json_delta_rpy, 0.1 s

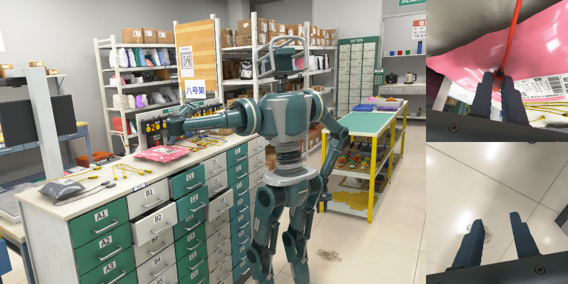R 93 -379 584, -1 -1 -100, 44 90 -1, 34. L 409 456 1112, 17 55 -82, -95 31 1, 13. Base. Camera -1167 1065 1515, 85 -47 -24, -50 -87 -6

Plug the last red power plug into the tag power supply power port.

{"left": {"position": {"x": -5.3, "y": 7.1, "z": 13.6}, "rotation": {"roll": -0.2, "pitch": 0.1, "yaw": -1.5}, "grip": 0.00}}
